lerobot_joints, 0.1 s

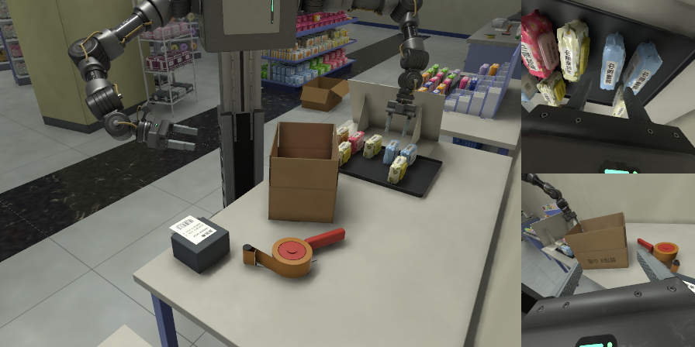R joints 42 57 -64 80 -32 50 36, 523 -283 1047, 18 96 -21, 98 -18 0, 99. L joints 74 81 -123 96 -28 4 -128, 357 541 910, 20 -24 -95, 77 64 0, 58. Torso joints 911. Base. Camera 1537 -342 1494, -84 23 -49, 26 97 0
{"right_j1.pos": 42.3, "right_j2.pos": 57.2, "right_j3.pos": -64.1, "right_j4.pos": 79.9, "right_j5.pos": -31.7, "right_j6.pos": 50.0, "right_j7.pos": 35.9, "right_grip.pos": 90, "left_j1.pos": 74.3, "left_j2.pos": 81.2, "left_j3.pos": -122.9, "left_j4.pos": 96.4, "left_j5.pos": -27.6, "left_j6.pos": 4.2, "left_j7.pos": -128.1, "left_grip.pos": 53, "t1.pos": 911.3, "forward.pos": 0.0, "left.pos": 0.0, "turn_left.pos": 0.0}

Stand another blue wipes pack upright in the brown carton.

{"right_j1.pos": 42.3, "right_j2.pos": 57.2, "right_j3.pos": -64.1, "right_j4.pos": 79.9, "right_j5.pos": -31.7, "right_j6.pos": 50.1, "right_j7.pos": 35.8, "right_grip.pos": 90, "left_j1.pos": 73.0, "left_j2.pos": 80.8, "left_j3.pos": -123.0, "left_j4.pos": 96.3, "left_j5.pos": -25.8, "left_j6.pos": 3.2, "left_j7.pos": -125.6, "left_grip.pos": 50, "t1.pos": 911.2, "forward.pos": -0.1, "left.pos": 0.0, "turn_left.pos": 0.0}
